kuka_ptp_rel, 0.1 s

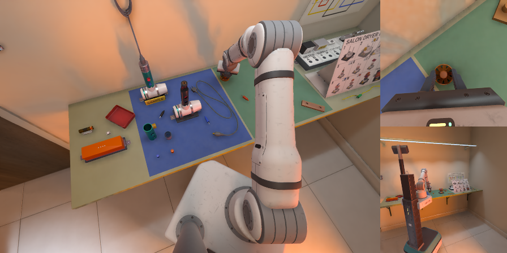R joints -28 56 83 -21 17 32, 705 323 33, 42 11 -90, 26 -97 0, 39. Torso joints 528. Base. Head 28 63. Camera -20 180 739, 40 21 -89, 47 -88 0

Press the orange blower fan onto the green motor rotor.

PTP_REL {A1 0.01, A2 -0.01, A3 0.11, A4 -0.11, A5 -0.11, A6 0.11}
